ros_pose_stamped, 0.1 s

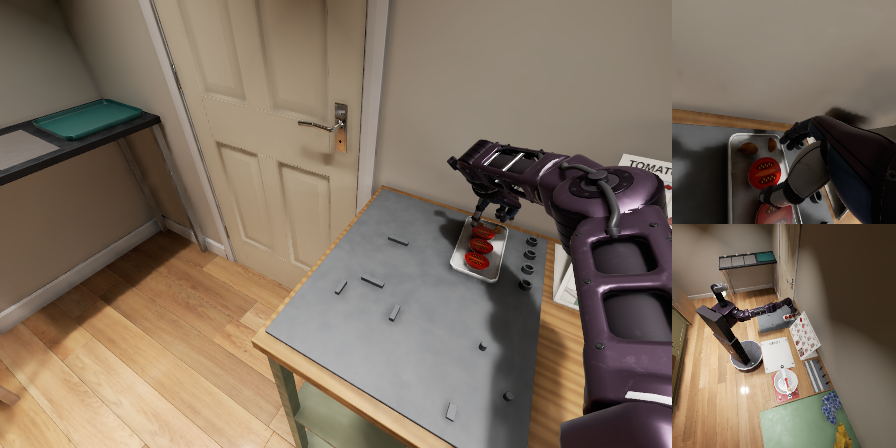R 575 -500 69, 0 0 -100, 6 -100 0, 59, tips 13 4 104, 20 75 105, 5 75 105, -8 34 56, -18 33 50. Base. Head -14 41. Camera 134 -23 530, 73 -18 -66, -24 -97 0
pose: {position: {x: 0.5754, y: -0.5001, z: 0.0686}, orientation: {x: -1.000, y: -0.031, z: -0.002, w: 0.002}}
gripper: {position: 0.0590}
thumb: {thumb_x: 0.0127, thumb_y: 0.0036, thumb_z: 0.1045}
index: {index_x: 0.0202, index_y: 0.0749, index_z: 0.1053}
middle: {middle_x: 0.0052, middle_y: 0.0755, middle_z: 0.1055}
ring: {ring_x: -0.0080, ring_y: 0.0341, ring_z: 0.0558}
little: {little_x: -0.0176, little_y: 0.0330, little_z: 0.0499}
base: {forward: 0.0000, left: 0.0000, turn_left: 0.000}
head: {pan: -0.244, tilt: 0.715}

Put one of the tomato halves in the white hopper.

pose: {position: {x: 0.5751, y: -0.5002, z: 0.0668}, orientation: {x: -1.000, y: -0.030, z: -0.001, w: 0.000}}
gripper: {position: 0.0591}
index: {index_x: 0.0202, index_y: 0.0751, index_z: 0.1053}
middle: {middle_x: 0.0052, middle_y: 0.0756, middle_z: 0.1055}
ring: {ring_x: -0.0080, ring_y: 0.0341, ring_z: 0.0551}
little: {little_x: -0.0175, little_y: 0.0331, little_z: 0.0499}
base: {forward: 0.0000, left: -0.0001, turn_left: 0.000}
